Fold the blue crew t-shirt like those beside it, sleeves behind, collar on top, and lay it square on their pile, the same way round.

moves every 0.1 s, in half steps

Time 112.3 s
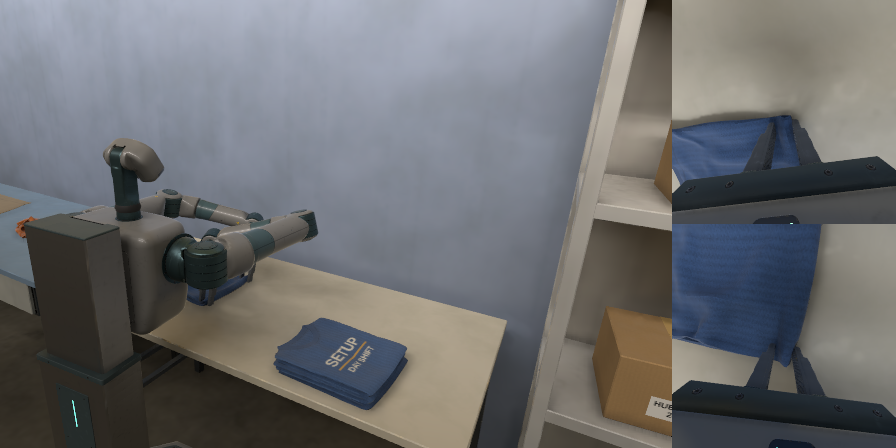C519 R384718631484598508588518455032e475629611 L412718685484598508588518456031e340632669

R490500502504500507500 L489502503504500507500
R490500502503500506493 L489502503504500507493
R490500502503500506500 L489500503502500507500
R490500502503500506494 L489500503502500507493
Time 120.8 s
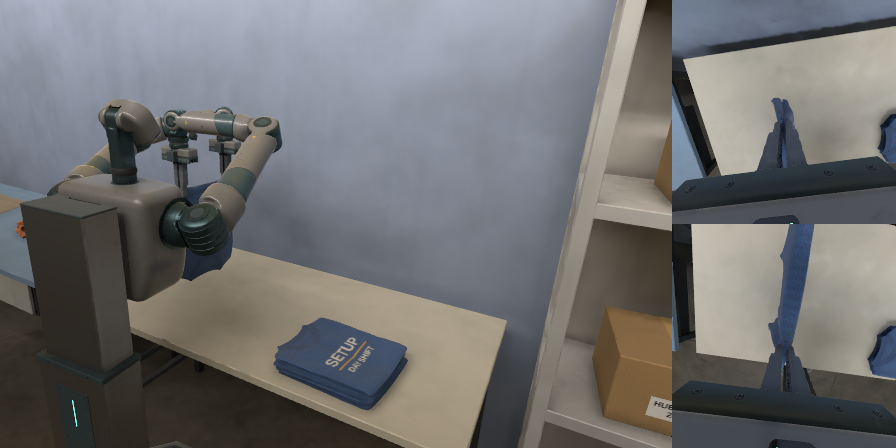C519 R365616641500600500589500455008e444554612 L392616695500600500589500455008e314569668

hold
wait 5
L500496497
R505498494500494500500 L496496499501496499500
R510498493501490501500 L492496500501490499500
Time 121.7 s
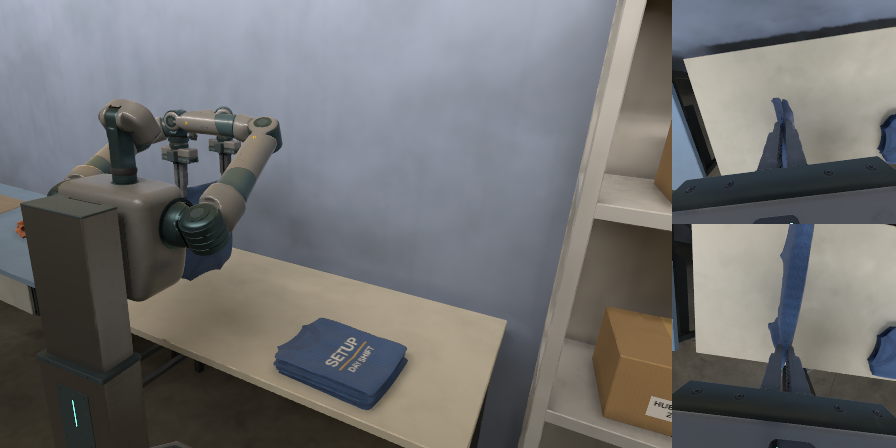C519 R365616641500600500590500456008e444554612 L392616695500600500590500456008e313569668

R514498491501486501500 L489496500501486499500
R517496491501484501500 L486498503500482500500
R518496490501482499500 L485498505500482500500
R519498488501480499500 L482498505500480500500
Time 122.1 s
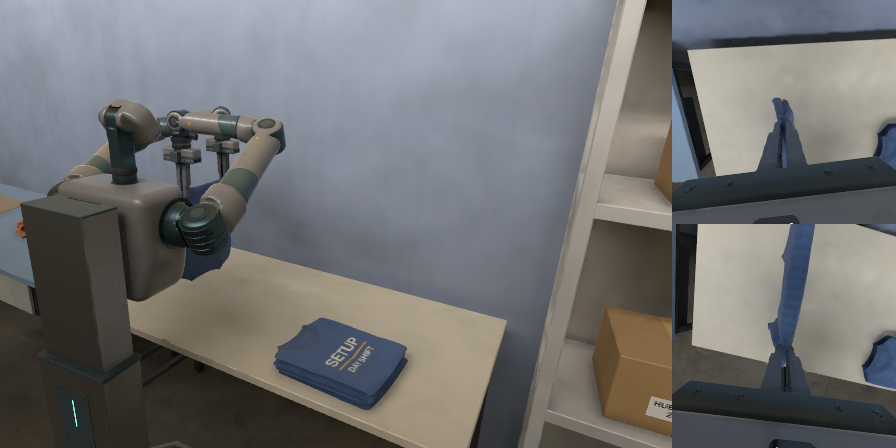C519 R368616640500600500593500464008e447554611 L389616696500600500593500464008e311568668

R521498490500478500500 L480496503500480500500
R524498489500478500500 L479496502500478500500
R527498489500476500500 L479496502500476500500
R527498489500476500500 L476498502500474500500
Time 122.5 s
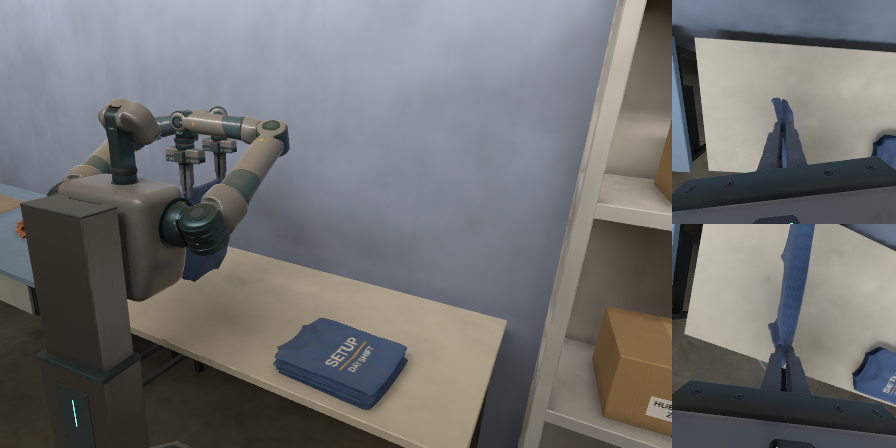C519 R371616639500600500597500476008e451556611 L386616697500600500597500476008e308568668

R528498491500474500500 L473498502500472500500
R529496492500472500500 L472498501500472500500
R531498493500470500500 L470498502500470500500
R532498492500470500500 L470498499500470500500
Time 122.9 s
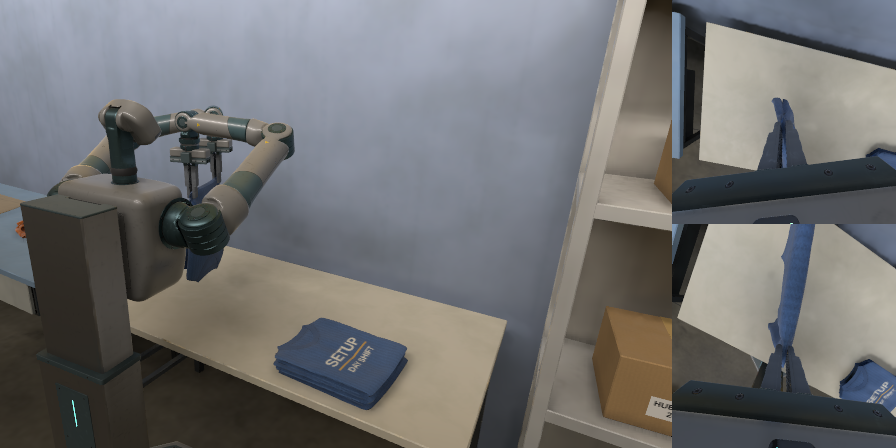C519 R375616638500600500599500489008e455558610 L382616698500600500599500489008e304568668

R534498493500468500500 L469498498500468500500
R535498495500468500500 L467496497500468500500
R537498499500466500500 L466496495500466500500
R538498500500466500500 L466496492500466500500
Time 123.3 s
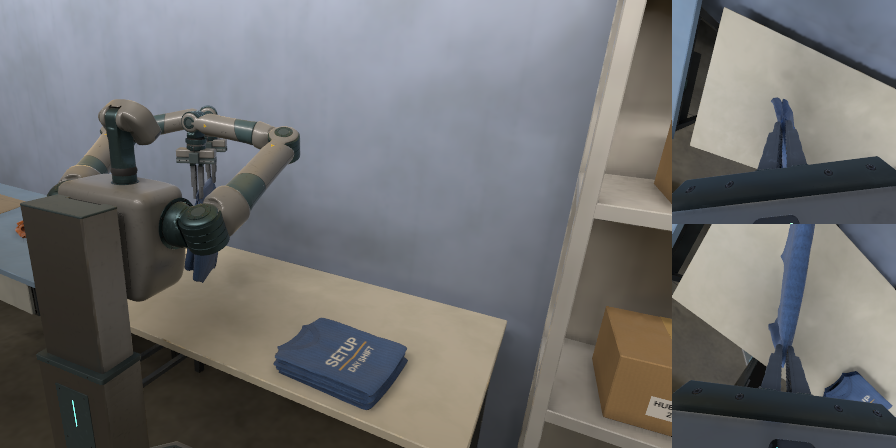C519 R381616638499600500600500509008e460560609 L376616698500600501600500509008e299568667

R537498502500464500500 L464496491500464500500
R538498503500464500500 L463496490500462500500
R538498506500462500500 L463498487499462501500e467494494
R540498507501460499500 L463498484499462501500
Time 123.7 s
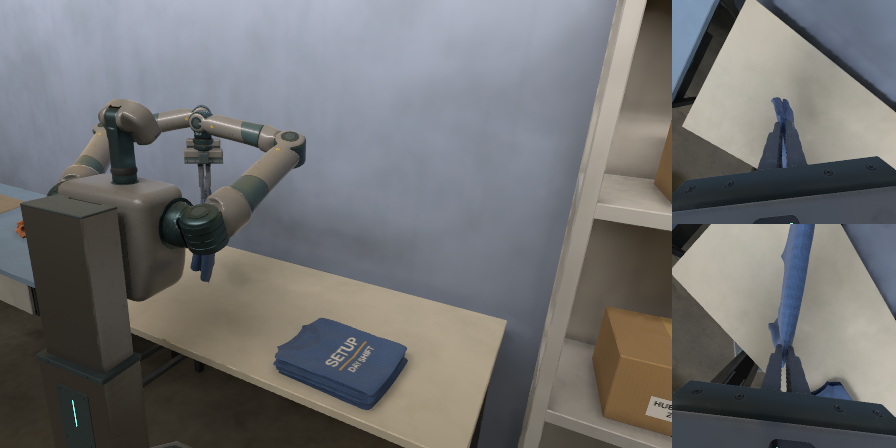C519 R387616639499600500596501529008e465564609 L370616696500600500596500529007e293568666

R540498510501460499500 L463498481500460500500
R540498513501460499500e524508489 L463498481500460500500
R540498516500460500500e522496485 L463496478500458500500
R539496517500458500500e522496485 L463496476500458500500
